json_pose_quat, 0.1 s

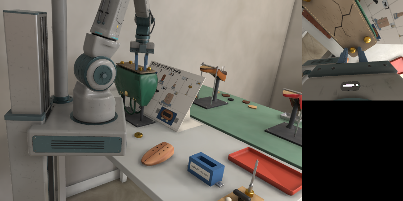R 254 359 289, 1 0 -100, 100 -3 1, 31. Base. Camera 104 -886 555, 16 93 -32, 99 -14 9
{"arm": {"position": [0.254, 0.359, 0.289], "rotation": [0.001, 0.718, 0.696, 0.003], "gripper": 0.031}, "base": [0.000, 0.000, 0.000]}

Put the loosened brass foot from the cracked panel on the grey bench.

{"arm": {"position": [0.254, 0.359, 0.290], "rotation": [0.001, 0.678, 0.735, 0.003]}}
